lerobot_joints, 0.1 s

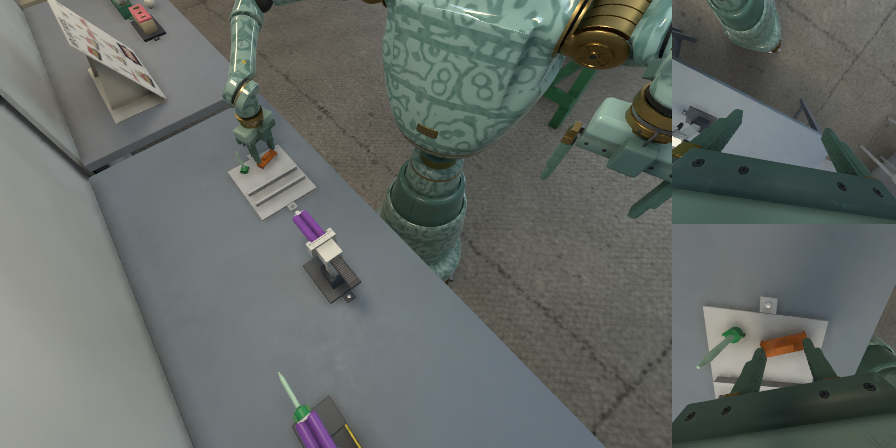R joints 67 70 -84 106 -131 88 98, 399 -383 43, -1 -1 -100, -100 -7 1, 52. L joints 157 70 -132 124 155 -117 87, 338 334 338, 0 0 -100, 0 100 0, 110. Torso joints 385. Base. Camera 773 239 736, -37 -36 -85, -61 79 -7
{"right_j1.pos": 66.5, "right_j2.pos": 70.3, "right_j3.pos": -84.2, "right_j4.pos": 106.1, "right_j5.pos": -130.8, "right_j6.pos": 87.5, "right_j7.pos": 98.0, "right_grip.pos": 47, "left_j1.pos": 157.4, "left_j2.pos": 70.4, "left_j3.pos": -131.7, "left_j4.pos": 124.3, "left_j5.pos": 154.6, "left_j6.pos": -117.2, "left_j7.pos": 87.3, "left_grip.pos": 100, "t1.pos": 384.8, "forward.pos": 0.0, "left.pos": 0.0, "turn_left.pos": 0.0}

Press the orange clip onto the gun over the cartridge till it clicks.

{"right_j1.pos": 65.3, "right_j2.pos": 69.7, "right_j3.pos": -84.4, "right_j4.pos": 105.4, "right_j5.pos": -131.3, "right_j6.pos": 85.7, "right_j7.pos": 98.5, "right_grip.pos": 47, "left_j1.pos": 157.4, "left_j2.pos": 70.4, "left_j3.pos": -131.7, "left_j4.pos": 124.3, "left_j5.pos": 154.6, "left_j6.pos": -117.2, "left_j7.pos": 87.3, "left_grip.pos": 100, "t1.pos": 384.9, "forward.pos": 0.0, "left.pos": 0.2, "turn_left.pos": 0.0}
